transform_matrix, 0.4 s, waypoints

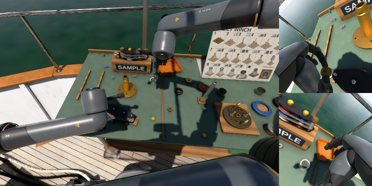R 581 -187 164, 0 0 -100, 91 -42 0, 71, tips 17 -13 122, 29 105 124, 6 44 75, -13 40 67. L 461 112 88, 1 3 -100, -94 -33 -2, 9, tips 17 -28 107, 25 -62 109, 6 -45 63, -13 -42 57. Base. Head -10 54. Camera 122 -13 608, 58 -10 -81, -17 -99 0
right matrix: 0.419 0.908 -0.003 0.581 0.908 -0.419 -0.003 -0.187 -0.004 -0.001 -1.000 0.164; gripper: 0.071; thumb: 0.017 -0.013 0.122; index: 0.029 0.105 0.124; middle: 0.006 0.044 0.075; ring: -0.013 0.040 0.067
left matrix: 0.332 -0.943 0.009 0.461 -0.943 -0.331 0.029 0.112 -0.025 -0.018 -1.000 0.088; gripper: 0.009; thumb: 0.017 -0.028 0.107; index: 0.025 -0.062 0.109; middle: 0.006 -0.045 0.063; ring: -0.013 -0.042 0.057
base: 0.000 0.000 0.000
head: -0.173 0.942

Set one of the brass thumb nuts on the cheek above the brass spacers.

right matrix: 0.419 0.908 -0.003 0.581 0.908 -0.419 -0.004 -0.187 -0.004 -0.001 -1.000 0.164; middle: 0.006 0.044 0.076
left matrix: 0.331 -0.944 0.009 0.460 -0.943 -0.330 0.031 0.112 -0.026 -0.019 -0.999 0.088; gripper: 0.000; thumb: 0.018 -0.032 0.106; index: 0.025 -0.056 0.107; ring: -0.013 -0.041 0.057
